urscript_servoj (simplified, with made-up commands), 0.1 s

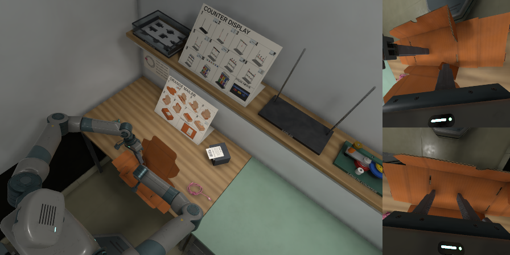R joints 68 11 -97 101 54 -85 95, 535 43 837, 21 -1 -98, 1 100 0, 70. L joints 63 46 -81 97 88 -64 44, 591 179 874, -1 -42 -91, 2 91 -42, 0. Torso joints 790. Base. Camera 145 -397 2308, 49 30 -82, 64 -76 11
right: servoj([1.1855, 0.1951, -1.6925, 1.7656, 0.9455, -1.4770, 1.6497])
right: rq_move(116)
left: servoj([1.1063, 0.8036, -1.4100, 1.6977, 1.5357, -1.1150, 0.7753])
left: rq_move(255)
set_torso([0.790])
set_base([0.000, 0.000, 0.0000])

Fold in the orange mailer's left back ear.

right: servoj([1.1743, 0.1881, -1.7066, 1.7457, 0.9411, -1.4694, 1.6364])
left: servoj([1.1167, 0.7758, -1.4237, 1.6666, 1.5419, -1.1061, 0.7714])
left: rq_move(248)
set_base([0.000, 0.000, 0.0002])
